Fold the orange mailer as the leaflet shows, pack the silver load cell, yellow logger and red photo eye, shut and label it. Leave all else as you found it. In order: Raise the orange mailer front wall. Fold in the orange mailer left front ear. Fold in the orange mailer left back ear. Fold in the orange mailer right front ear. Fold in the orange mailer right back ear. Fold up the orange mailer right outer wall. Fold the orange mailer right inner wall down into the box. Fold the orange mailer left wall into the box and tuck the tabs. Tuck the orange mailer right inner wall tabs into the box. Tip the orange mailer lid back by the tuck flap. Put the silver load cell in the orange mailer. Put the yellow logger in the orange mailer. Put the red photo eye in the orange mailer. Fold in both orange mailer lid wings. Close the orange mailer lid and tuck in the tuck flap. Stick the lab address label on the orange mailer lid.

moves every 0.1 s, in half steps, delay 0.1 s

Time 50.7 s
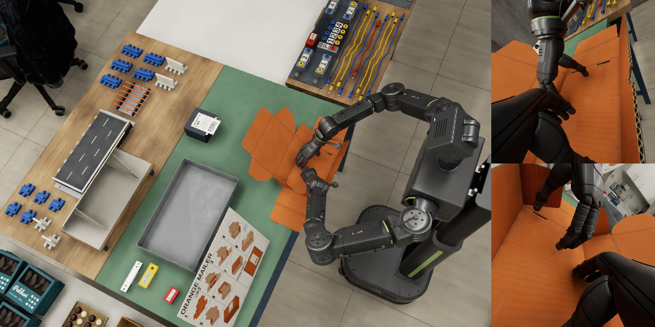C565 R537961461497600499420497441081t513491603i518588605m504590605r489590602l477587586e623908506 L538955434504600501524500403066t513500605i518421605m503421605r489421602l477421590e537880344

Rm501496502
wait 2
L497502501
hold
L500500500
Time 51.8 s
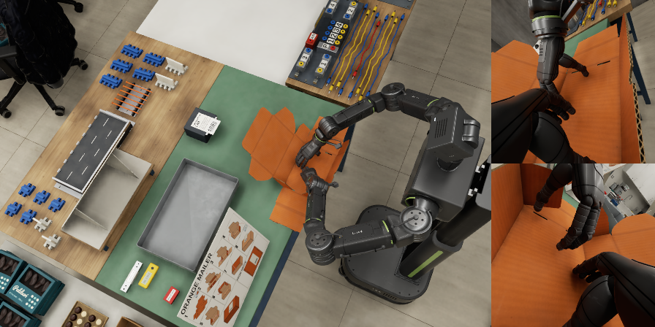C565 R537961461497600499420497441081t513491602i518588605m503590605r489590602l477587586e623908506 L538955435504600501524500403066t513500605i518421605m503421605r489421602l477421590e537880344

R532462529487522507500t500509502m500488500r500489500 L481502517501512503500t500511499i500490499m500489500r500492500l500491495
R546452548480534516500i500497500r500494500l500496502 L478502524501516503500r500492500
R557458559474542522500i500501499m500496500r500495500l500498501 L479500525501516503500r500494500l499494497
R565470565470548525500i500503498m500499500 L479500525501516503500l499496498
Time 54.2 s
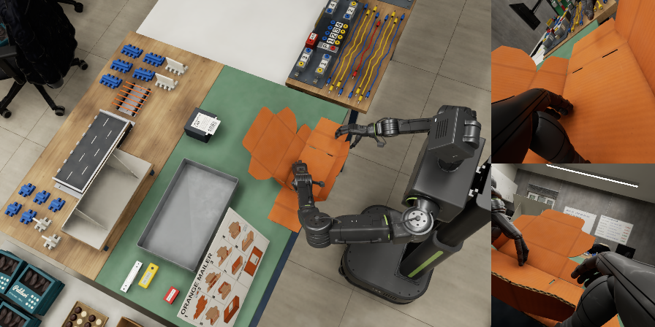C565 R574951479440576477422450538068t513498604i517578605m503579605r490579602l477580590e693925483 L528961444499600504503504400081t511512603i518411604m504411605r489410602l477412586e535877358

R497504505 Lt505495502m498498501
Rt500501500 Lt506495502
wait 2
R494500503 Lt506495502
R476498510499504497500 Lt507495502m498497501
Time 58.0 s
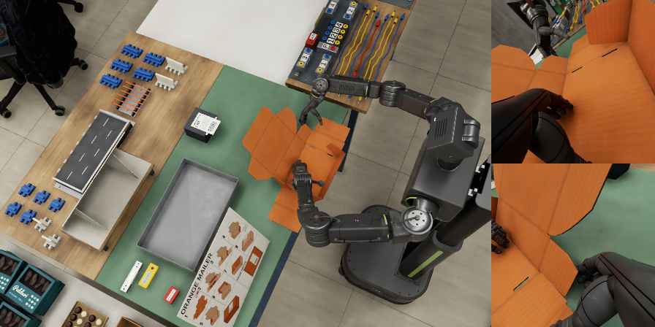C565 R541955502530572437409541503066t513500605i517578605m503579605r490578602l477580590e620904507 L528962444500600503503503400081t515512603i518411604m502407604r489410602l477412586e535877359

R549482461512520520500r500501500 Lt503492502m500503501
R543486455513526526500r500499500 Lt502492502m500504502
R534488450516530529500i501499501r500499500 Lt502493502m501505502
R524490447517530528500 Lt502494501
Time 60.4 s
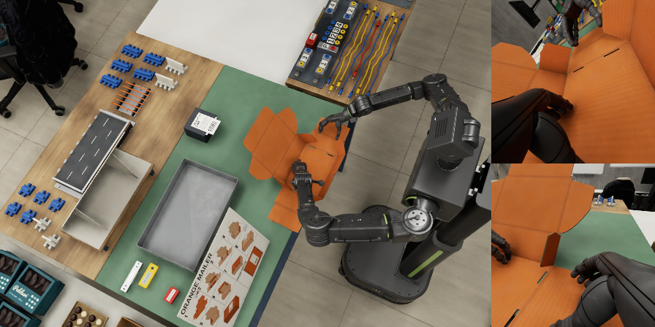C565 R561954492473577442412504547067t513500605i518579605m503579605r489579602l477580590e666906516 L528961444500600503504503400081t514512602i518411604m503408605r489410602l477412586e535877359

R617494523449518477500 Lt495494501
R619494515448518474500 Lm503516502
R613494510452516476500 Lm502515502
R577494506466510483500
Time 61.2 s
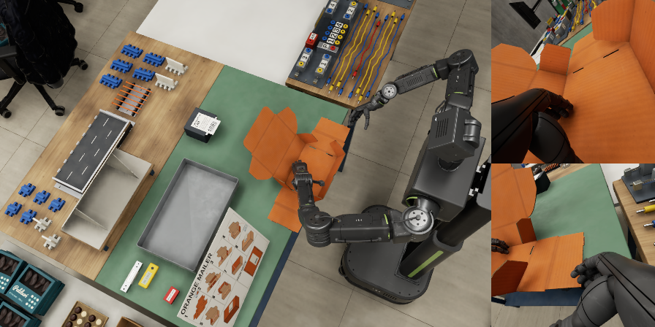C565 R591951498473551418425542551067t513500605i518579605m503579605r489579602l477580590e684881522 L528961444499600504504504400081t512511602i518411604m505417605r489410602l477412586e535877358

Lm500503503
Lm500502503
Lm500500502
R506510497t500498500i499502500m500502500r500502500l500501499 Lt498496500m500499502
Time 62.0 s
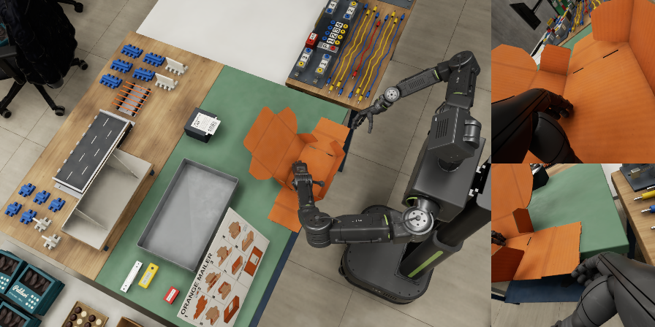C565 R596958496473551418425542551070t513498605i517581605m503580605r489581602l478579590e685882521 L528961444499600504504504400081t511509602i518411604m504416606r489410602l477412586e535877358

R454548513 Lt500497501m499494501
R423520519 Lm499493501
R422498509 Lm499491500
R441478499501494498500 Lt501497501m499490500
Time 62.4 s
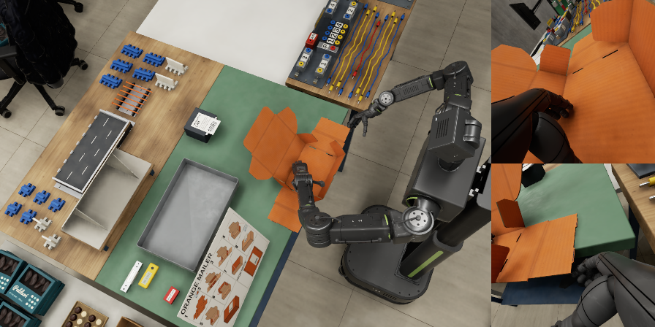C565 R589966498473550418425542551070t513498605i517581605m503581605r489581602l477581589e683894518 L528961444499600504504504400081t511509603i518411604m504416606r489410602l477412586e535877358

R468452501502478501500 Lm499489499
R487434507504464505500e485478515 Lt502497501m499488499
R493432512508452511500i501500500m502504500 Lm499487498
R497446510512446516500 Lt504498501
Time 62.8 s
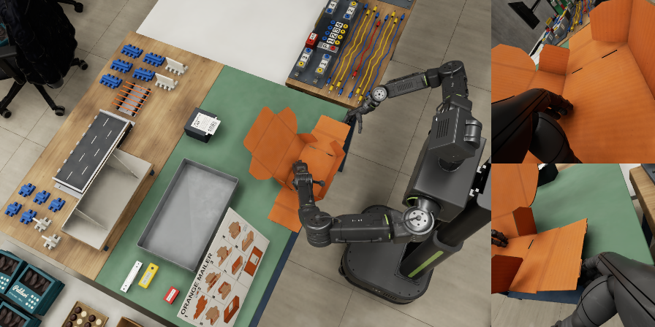C565 R585958498483551416418541541070t513498605i517581605m503579605r489581602l477582589e678894520 L528961444499600503504503400081t510509603i518411604m503408606r489410602l477412586e535877359

R502460505514444519500
R501466503514446524500 Lm499499500
R498472504515448527500 Lt503497501m499501501
R494476503515452531500 Lm500503501
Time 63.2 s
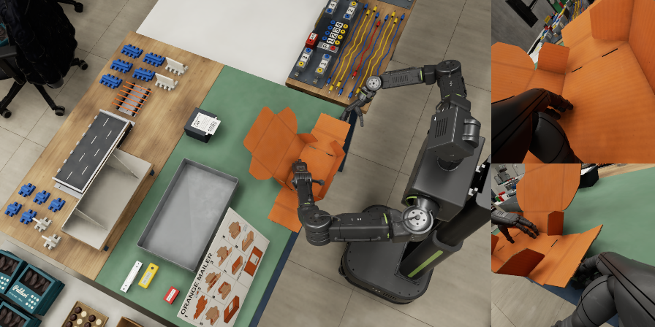C565 R585951499505558418405528514071t513498605i518581605m503581606r489581602l477582589e675894521 L528962444500600501504501400081t511510603i518411604m503403604r489410602l477412586e535877359

R488480505516454534500 Lt504497501m500505502
R485484503516458536500i500499500 Li499500500m500506502
R482486504516460541500 Lm500507502
R481486501515464543500 Lt505497501i499499500m500509502
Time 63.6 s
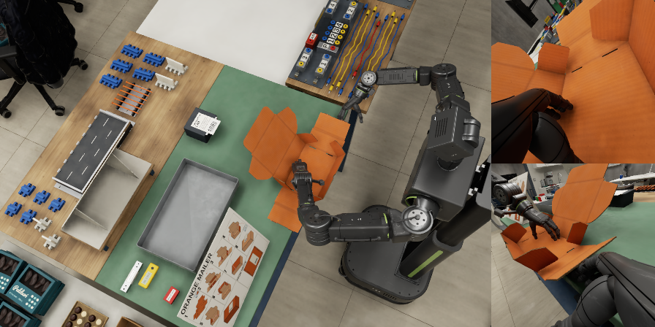C565 R584948501513567427401507489070t513498605i517580605m503581606r489581602l477582589e671898520 L528962444500600502503502400081t512510603i518411604m503403604r489410602l477412586e535877359

R478486499513468546500 Lm500510502
R478486495514472549500i501501500 Lm500511502
R476488494514476553500 Li501501500m500512502
R476488489514480553500e493522487 Lm500513502
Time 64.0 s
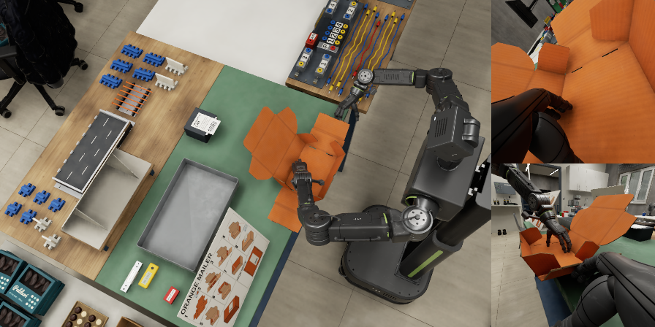C565 R580946501506576435407481470070t513498605i518580606m503581606r489581602l477582589e667903518 L528962444500600502503502400081t512511603i517411604m503404604r489410602l477412586e535877359

R474488488511484554500e494526485 Lm500514503
R472486485510488556500e494530481 Lm500514503
R468486480509492558500e496538475 Lt505496501i500497499m500514503
R464486474509494558500i500502499 Lm501514503
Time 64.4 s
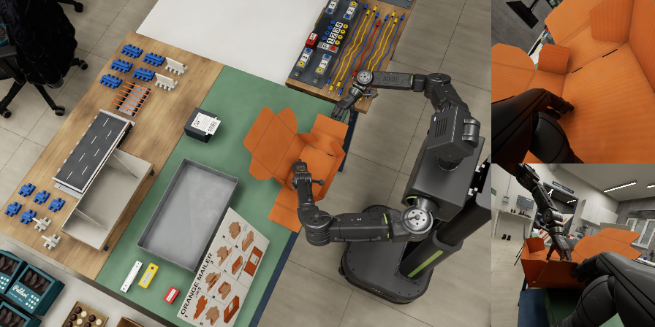C565 R575944500485579440421454459070t513498605i518580606m503581606r489581602l477582589e666907515 L528961444500600502503502400081t512511603i518413605m503408604r489410602l477412586e535877359

R458486463507498558500 Lt506496500
R454488452504498555500i500503499 Lm500514502
R450490438501500548500
R448496428498500540500 Lt507497501m500515502
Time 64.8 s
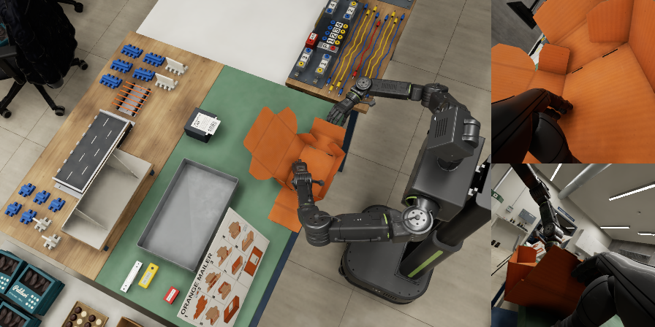C565 R566941493460572443442432455070t513498605i518580605m503581606r489581602l477582589e665915509 L528961444499600503503503400081t512511602i518411604m504408605r489410602l477412586e535877359

R448500424498500533500 Lt508496501i500501500
R450504420497500526500i499502500e465540456 Lt506496501i500501500m500516502
R452506417497500519500 Li500499500
R457508424502500508500 Lt505496501
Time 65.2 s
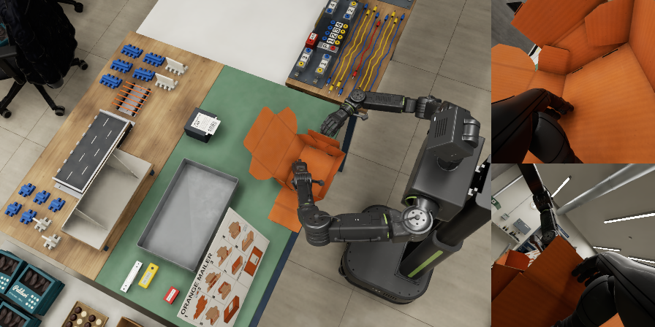C565 R557941480447562442456421456071t513498605i518582605m503581606r489581602l477582589e660924500 L528961444499600503503503400081t513511602i518414605m504409605r489410602l477412586e535877359

R468508446515500490500i500500501 Lm500515503
R478508465531500473500
R484510480538500464500
R486510483541500463500 Lt504496501
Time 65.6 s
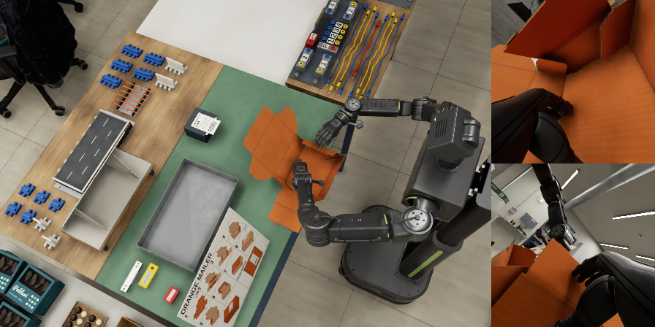C565 R552943471452571448452429448072t513498605i518584605m503581606r489581602l477582589e655925499 L528961444499600503503503400081t513511602i518412605m503411605r489410602l477412586e535877359

R487512486542500461500i500497500
R490512490536500467500i500496500m500499500
R493508496523500479500m500498500
R499504502505500496500m499497500 Lm500513502
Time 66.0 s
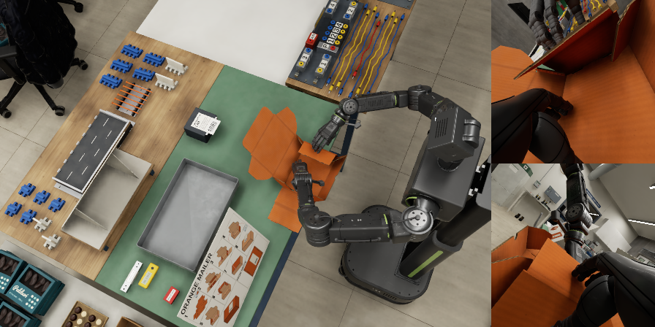C565 R551945470469589467440454435072t513498605i518582605m504584605r489581602l477582589e650916509 L528961444499600503503503400081t513511602i518412605m504411605r489410602l477412586e535877359

R507496508482500515500i500498500m499496500
R516490520465500531500 L504508493
R527486538456500539500m500497500 L504476493
R537484557457502540500m500499500 L503438495e494458485
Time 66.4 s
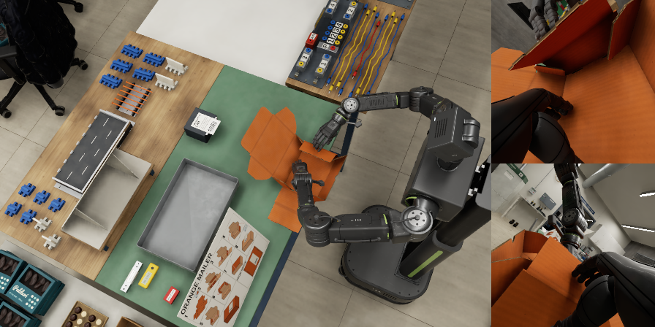C565 R552944472461582457444442440070t513498605i517581605m503580605r489581602l477582589e652918507 L528961444500600503503503400081t514509603i518412605m503411606r489410602l477412586e535877359

R548480579466502534500m500501500 L502400496t499500501m500506501e493434480
R557478595478502524500e536500497 L500388496502494492500t497503501m500492499
R561480604490502510500e532478520 L494402490508484477500t497503500m500488498
R554484593499500502500 L487424486515474465500m500490498
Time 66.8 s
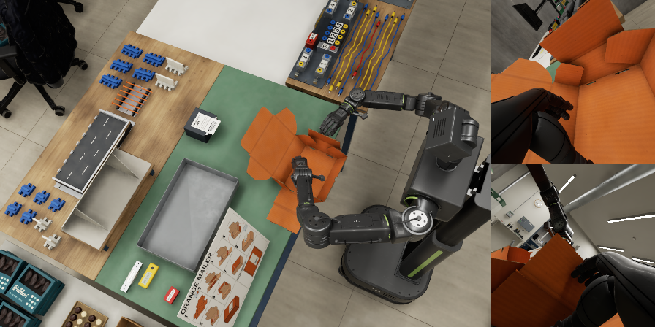C565 R559940485448564444456423453070t513498605i518579605m503580605r489581602l477582589e660922503 L528945444502600503506503400081t514510604i518412605m503418607r489410602l477412586e534868355

R533490561i500501500 L481450480520468456500
L479468477522466451500
Ri500501500 L479480477523464449500
L479486477523464449500
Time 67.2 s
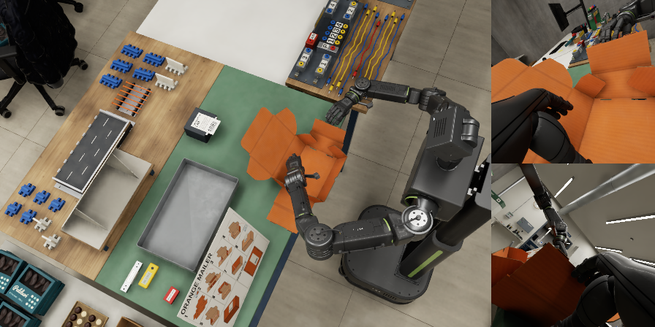C565 R564939495448564444456424453070t513498605i518580605m503581605r489581602l477582589e663919506 L525936441527595517526510404081t513511603i518412605m503411605r489410602l477412586e535869345

R503498499 L480488478522464451500
L480492478522464451500
L481494476522462451500
L483494477522462451500
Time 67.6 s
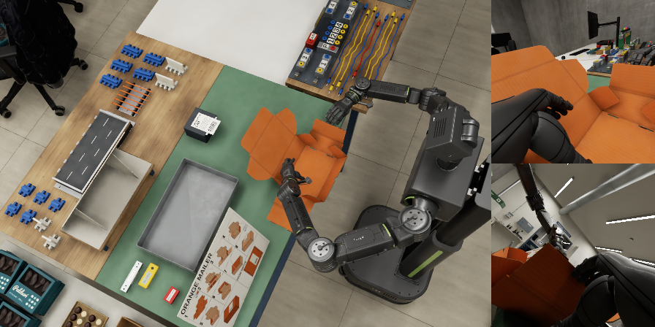C565 R565939495448564444456423453070t513498605i518580605m503581605r489581602l477582589e664918506 L522934438547580538550511414081t513511603i518412605m503411605r489410602l477412586e538878337

L483494477522464451500
L484494480522464451500
L484496480522464451500
L486496481522464451500e534554471
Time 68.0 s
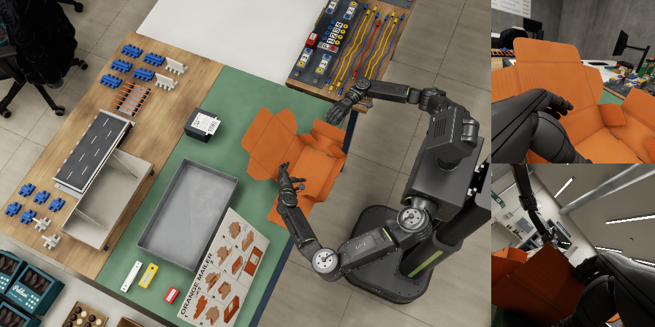C565 R565939495448564444456423453070t513498605i518580605m503581605r489581602l477582589e664918506 L519932435557557559570503429081t513511603i518412605m503411605r489410602l477412586e542886330

L486496479524464452500e539560471
L486494479522462451500e542560473
L486494479522462451500e541554475
L490496481520468456500e537546482
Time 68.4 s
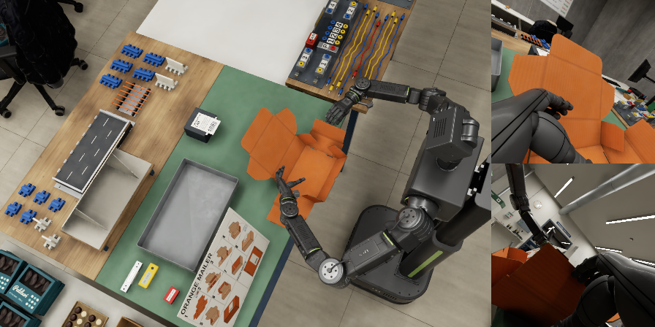C565 R565939495448564444456423453070t513498605i518580605m503581605r489581602l477582589e664919506 L516930433555530578583489445081t513511603i518412605m503411605r489410602l477412586e549895325

L495498488515480472500e525530488
Le511516497
hold
hold
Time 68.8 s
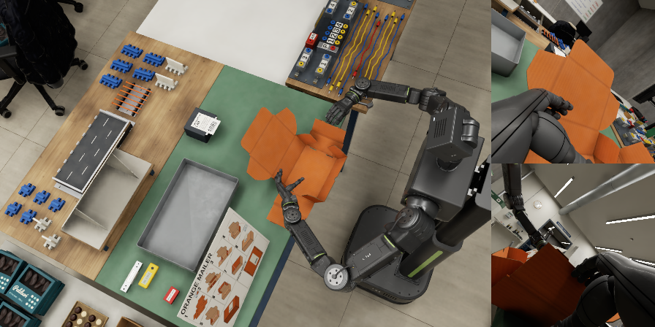C565 R565939495448564444456423453070t513498605i518580605m503581605r489581602l477582589e664919506 L515930431549515586586479454081t513511603i518412605m503411605r489410602l477412586e554901322

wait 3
R504498497 L504498497
R505498496
hold
R504498497 L503498499
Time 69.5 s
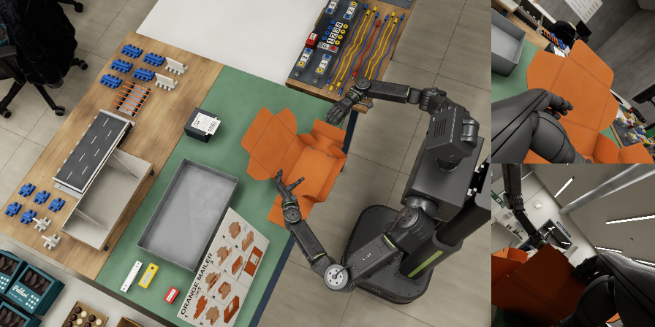C565 R565939495448564444456423453070t513498605i518580605m503581605r489581602l477582589e664919506 L515930431549515586586479454081t513511603i518412605m503411605r489410602l477412586e554901322

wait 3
Lm500502500
Li498499500m500517498r500510501l500503502
Li497499499m500541486r500538494l502523506
Li496500499m501547466r502554470l505547495
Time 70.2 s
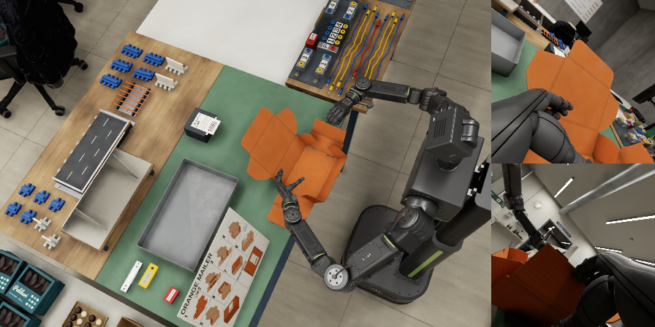C565 R565938495448564444456423453070t513498605i518580605m503581605r489581602l477582589e664919506 L515929431549515586586479454081t513511603i517411604m503416605r489412603l477413586e554901322

Lm502532462r502542454l506550471
Lm501512472r502517462l503529461
Ll501508470
hold
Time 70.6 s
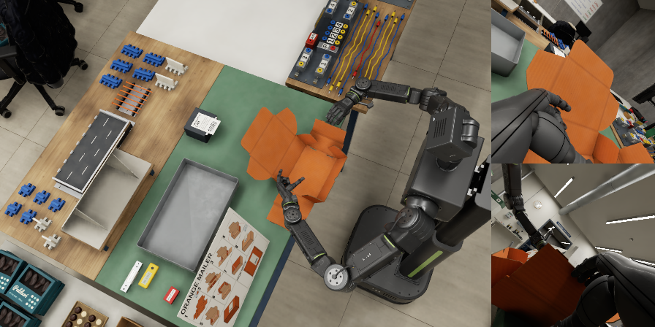C565 R565939495448564444456423453070t513498605i518580605m503581605r489581602l477582589e664919506 L515929431549515586586479454061t513511603i513412603m505463566r491467561l482468563e554901322

Lr500500498
hold
hold
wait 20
R546504470500502500500 L498504499
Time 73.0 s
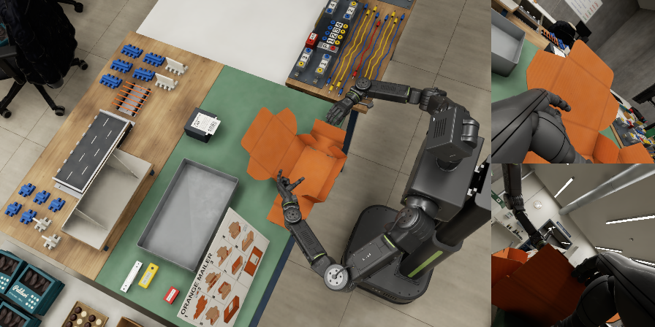C565 R565939495448564444456423453070t513498605i518580605m503581605r489581602l477582589e664919506 L515929431549515586586479454061t513511603i513411603m505463563r492466556l482468551e554901322

R590508440 L493508501498500499500
R623510417500504500500e634480471 L491512500e503516515
R628512408499504502500e634474460 L491512500e505520516
R603530399497512505500e616494434 L489514499
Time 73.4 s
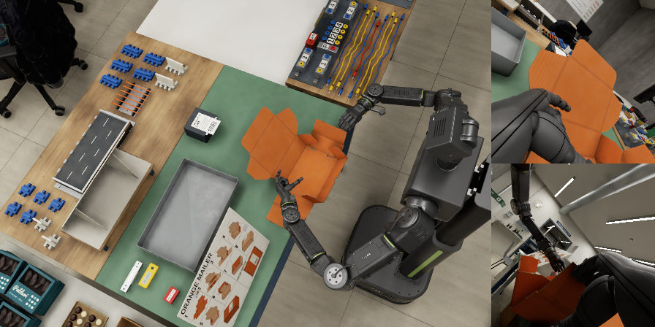C565 R580940485447565445455424454070t513498605i518580605m503581605r489581602l477582589e678917503 L514931431550516585586479454061t513511603i513411603m505463563r492466556l482468551e554902323

R571554388494522511500e590524399 L487514499
R531578382493532517500e556556364 L486516501500502500500
R502592380491538520500e526570336 L487516499
R486600380490542522500e499572315 L491516500
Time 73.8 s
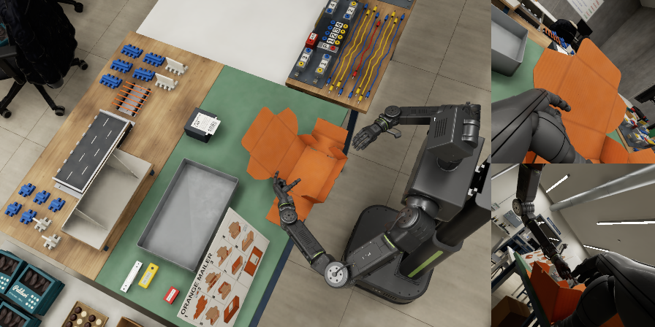C565 R590950466435559452455419463070t513498605i518580605m503581605r489581602l477582589e696920488 L512934431550515585586479453061t513511603i513411603m505463563r492466556l482468551e554905326

R478600378490542522500e478562308 L491516500498500499500
R467584373492538518500e460546320 L496518500
R454564368494530515500e446530345 L497518501
R439534366497518510500e440520380 L497518501500500500500
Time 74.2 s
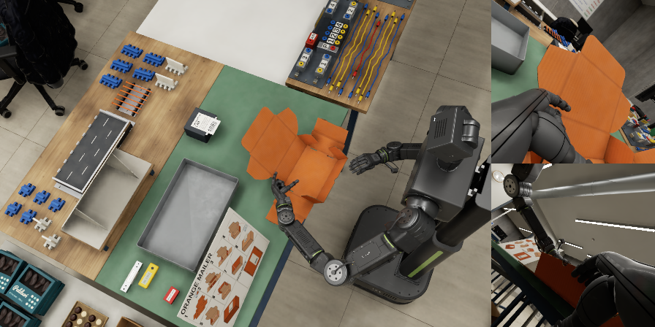C565 R585966445418546467459412479070t513498605i518580605m503581605r489581602l477582589e693931455 L510937431551516585585478453061t513511603i513411603m505463563r492466556l482468551e554907328

R429510367498508504500e440514410 L499518502
R424496369e443512441 L502518501e509520512
R421488374e443514471 L504518500e513522509
R414476391e436520499 L508520498501500503500
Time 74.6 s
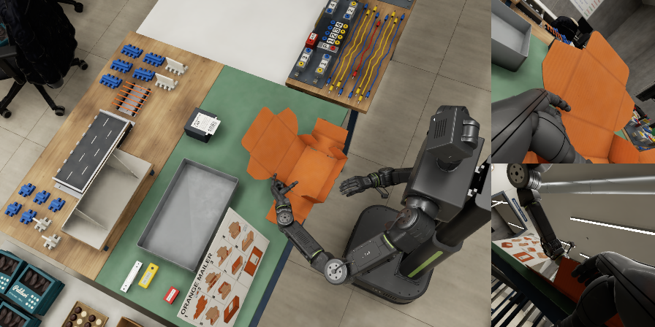C565 R572969422415543471460410483070t513498605i518580605m503581605r489581602l477582589e683934437 L509940431551515585585478453061t513511603i513411603m505463563r492466556l482468551e555909330

R412466420e434522516 L515518494503500504500
R429466459e446520527 L526514489503500506500
R455474491e463514530 L535506483503500506500
R475484509e478510527 L544504478
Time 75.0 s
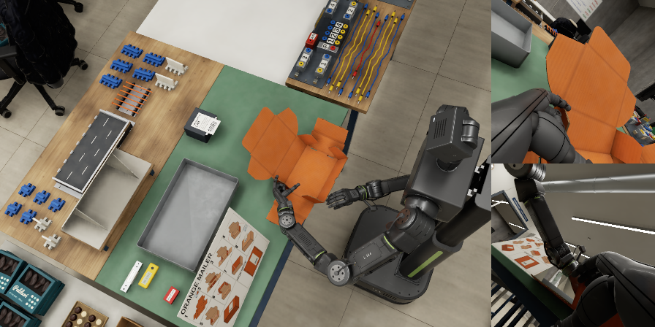C565 R558964408415544471460410482070t513498605i518580605m503581605r489581602l477582589e672938437 L512944430550516585586481453061t513511603i514411603m505463563r492466556l482468551e558913330

R481490514 L547504476500500500500i498500501
R481494514 L546508475497500494500
R481496514 L541512479495500488500i497502501
R481498514 L528516486i496503500
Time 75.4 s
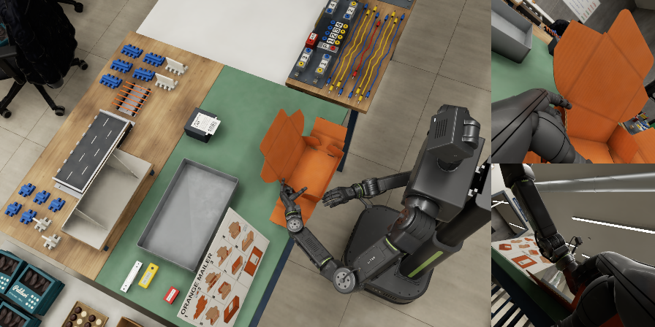C565 R554962410415544471460410482070t513498605i518580605m503581605r489581602l478582589e668939440 L519944426550516585586481453062t513511603i517410604m505463563r492466556l482468551e562913323

R482500513 L515516494i494502500
R484502512l498500500 L505514498i492500499
R485502510 Li491498498
Li491498498
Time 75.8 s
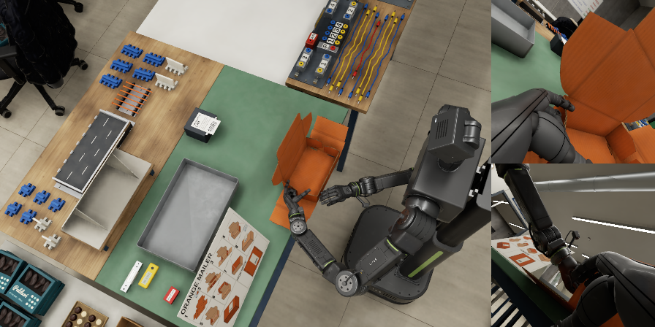C565 R551962412415544471460410482070t513498605i518580605m503581605r490580602l477581589e665940441 L522945424550515585586479453059t513511603i519415605m505463563r492466556l482468551e564912321

Rr499501500l498502499 Li490498498
Li490497498
L501508503i490497498
Rr500501500l498504498 Li491497498
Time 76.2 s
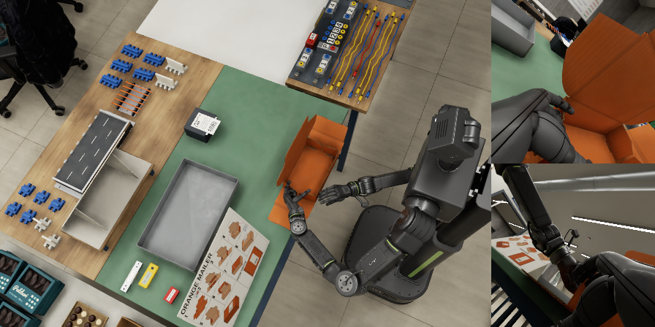C565 R550962412415544471460410482070t513498605i518580605m503581605r489581602l477580590e664940442 L522945424550515585586479453057t513511603i516420606m505463563r492466556l482468551e564913321

Li490497498
Li490497498
Rl498504498 Li490497498
Rl498505498
R501502510500498500500 L504514505497500496500
R504502518500496500500 L509516509499498502500
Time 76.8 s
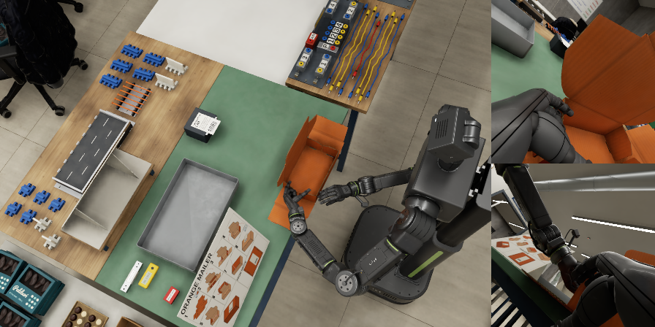C565 R550962413415544471460410482070t513498605i518580605m503581605r490581602l477581590e664940442 L522944424550515585586479453056t513511603i513421606m505463563r492466556l482468551e564912321

R504502518500496500500 L510518510504496509500
R502502513 L510520508508498514500
L507522504509500516500i491497497
Rl499499500 L506522501509500516500
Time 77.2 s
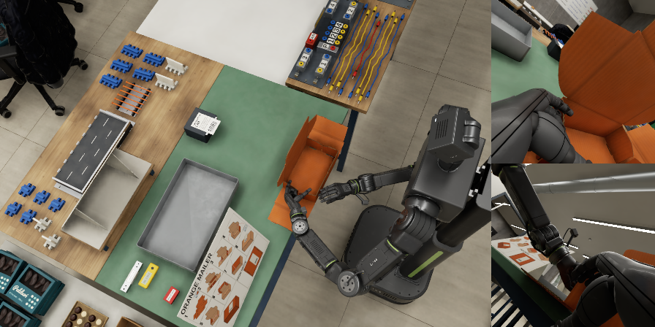C565 R551963415415544469461410481070t513498605i518580605m503581605r490581602l477585588e665940444 L523945425548516586588487454057t513511603i513420606m505463563r492466556l482468551e567916322

R501500503l499498501 L506520506506500510500
R504500500l498499501e505498491 L506516510i491498498
R532500508l498500500e532494495 L507514516t499500500i491500499
R570500522l500498501 L508514518i492500499m501500500
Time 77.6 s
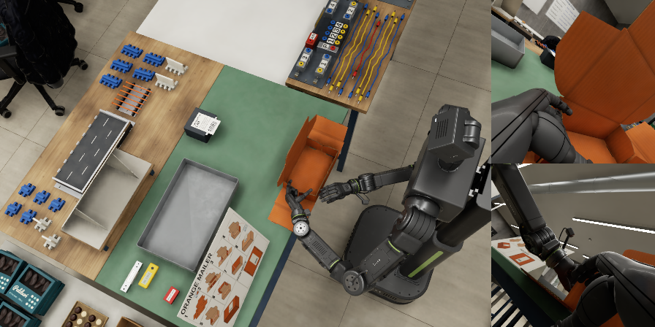C565 R552963415415544469460410481070t513498605i518580605m503581605r489582602l476584588e665940444 L524946426546516587588499453057t514511603i512419605m505463562r492466556l482468551e571921324

R594500554l502498501 L510512519i493501499
R599498586 L512512520t497499500i493502499
R591494612e583476564 L511512517
R587492621e577472551 Lt496500500i494502500m500501500
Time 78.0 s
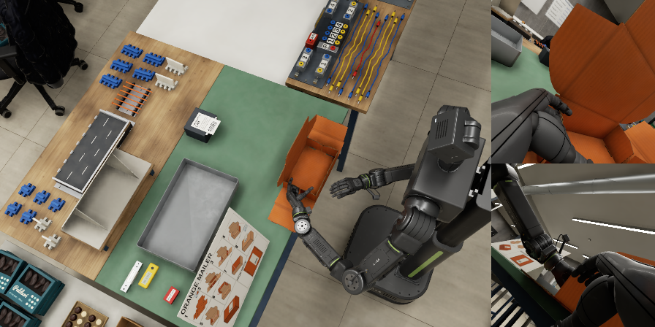C565 R565962422416544469460410481070t513498605i518580605m503581605r489582602l477581589e679937447 L525947429546516587589499453057t514511603i512419605m506463562r492466556l482468551e571921325

R584490621498496495500e572468547 Li495502500
R582486620498492487500e572462565 Lt496499500i495503500
R573478613495488472500e568450606
R561470602493482459500e554434646 Li496503500
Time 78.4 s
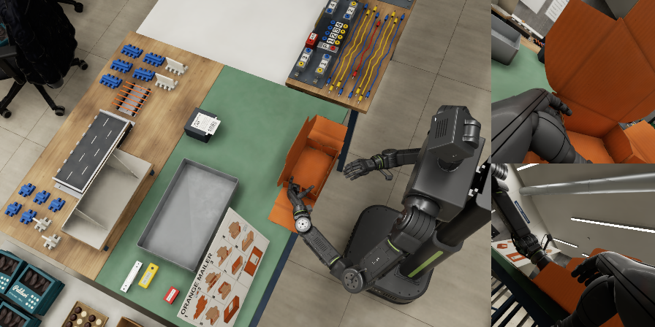C565 R580961443418547467458412481070t513498605i518580605m503581605r489582602l477582589e692932458 L526947430546516587588498453058t514511603i511418606m506464563r492466556l482468551e571922326

R548466590492478452500e536416671 Lt496499500m499500500
R542464582491478450500e517402673
R540464577492478448500e501392660 L502510501501500498500t495499500i496502500
R538466576490478447500 L503508499504500502500
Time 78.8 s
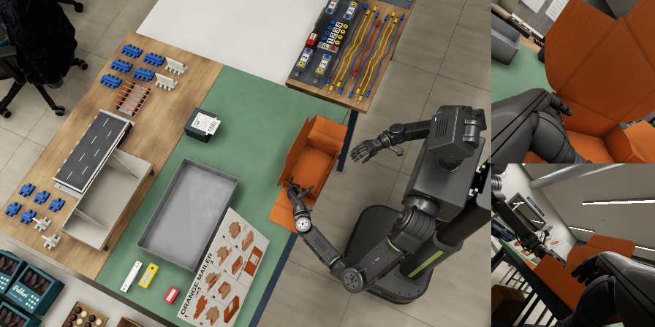C565 R591956460437564456438425478070t513498605i518580605m503581605r489582602l477582589e700918485 L526947430546516587588498453057t514511603i512419606m505464563r492466556l482468551e571921326

R538466576490476447500 L503506499504500505500m500499500
R538466576490476447500e467382610 L503504499506500506500i497501500
R534466576490476447500e460392590 L502504501505500507500i498501499
R528468577490476447500 L503502499505498507500t493498499
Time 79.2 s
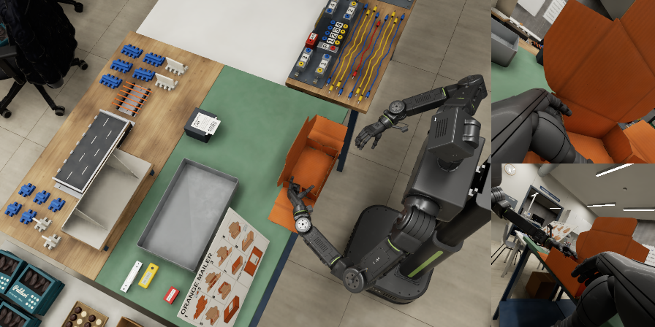C565 R599950473467577445421446471070t513498605i518580605m503581605r489582602l477582589e696898509 L526947430546516587588501453057t515511603i510418606m505463562r492466556l482468551e572923326

R491466582495480456500 L501502498505498507500i499500499
R448466583497486469500 Lt491499499i500498500
R436472563498494483500 Li501499500m501500500
R457484533 Lt490501499
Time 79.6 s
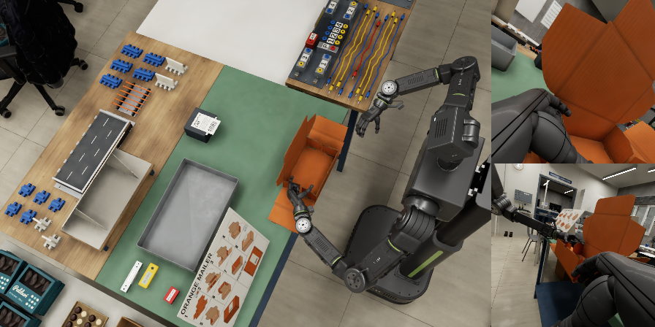C565 R599945487496580440413468463070t513498605i518580605m503581605r489582602l477582589e687888519 L526946430545516588589506454055t515508603i510418605m505463563r492466556l482468551e574924327

Li502502501
Lt489499499
Lt489499499i501502501
hold
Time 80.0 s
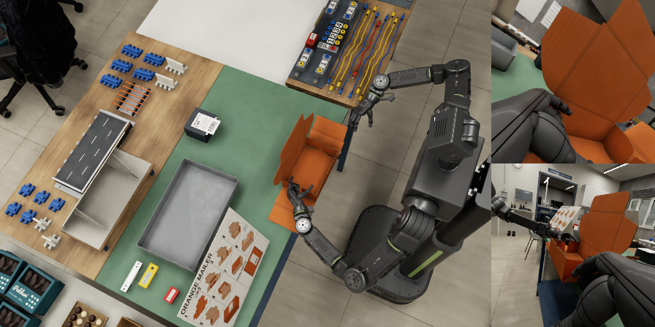C565 R594943491499579439412470462070t513498605i518580605m503581605r489582602l477582589e682892519 L526946430545516588589506454055t515508604i512418606m506463563r492466556l482468551e574924327

Lm500501499
Lt489500499
R499500497 Lt489499499i500499500
Lt489497499m499500500
hold
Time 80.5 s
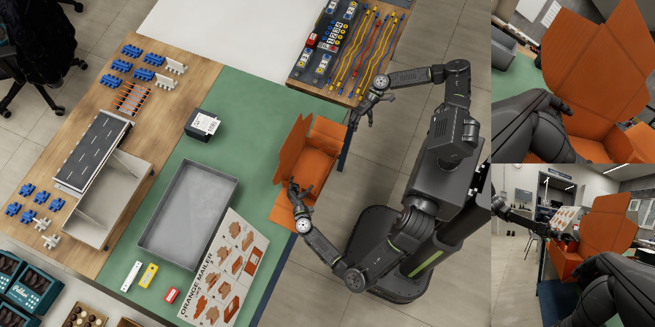C565 R594943491499579439412470462070t513498605i518580605m503581605r489582602l477582589e682892519 L526946430545516588589506454054t515508604i513419606m506464562r492466556l482468551e574924327

R500500500 Li500499499
Lt488499498m500500501
Li500498499
hold
